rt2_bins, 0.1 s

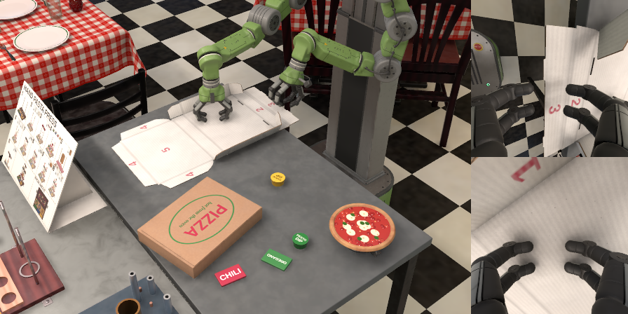R 609 -60 0, 2 0 -100, -86 51 -1, 44, tips 18 -30 130, 18 30 129, -18 30 130, -18 -30 130. L 367 43 16, 42 -1 -91, 91 -1 42, 44, tips 18 30 131, 18 -30 131, -18 -30 131, -18 30 131. Base. Camera 1530 1422 1241, -44 -64 -63, -81 58 -3

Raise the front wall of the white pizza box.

0 128 128 128 128 128 128 163 128 128 128 128 128 128 128 128 128 128 128 128 128 128 128 128 128 128 166 128 128 128 128 128 128 128 128 128 128 128 128 128 128 128
